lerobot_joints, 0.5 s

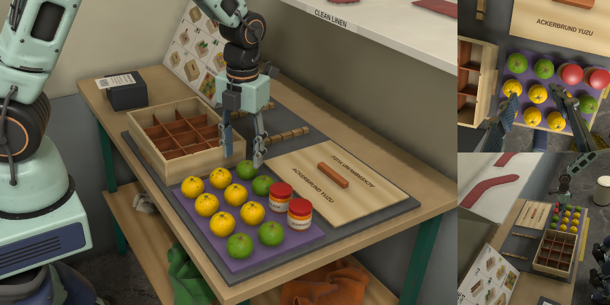R joints 21 23 24 117 -13 42 -17, 459 -7 134, 3 1 -100, 45 -89 0, 64. Torso joints 372. Base. Camera 3 -767 700, 41 74 -54, 87 -49 0
{"j1.pos": 21.3, "j2.pos": 22.6, "j3.pos": 23.6, "j4.pos": 116.7, "j5.pos": -12.6, "j6.pos": 41.6, "j7.pos": -17.2, "grip.pos": 46, "t1.pos": 371.6, "forward.pos": 0.0, "left.pos": 0.0, "turn_left.pos": 0.0}

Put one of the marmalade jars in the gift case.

{"j1.pos": 33.7, "j2.pos": 31.8, "j3.pos": 22.5, "j4.pos": 104.4, "j5.pos": -15.8, "j6.pos": 46.6, "j7.pos": -43.1, "grip.pos": 46, "t1.pos": 371.6, "forward.pos": -0.1, "left.pos": 0.1, "turn_left.pos": 0.0}
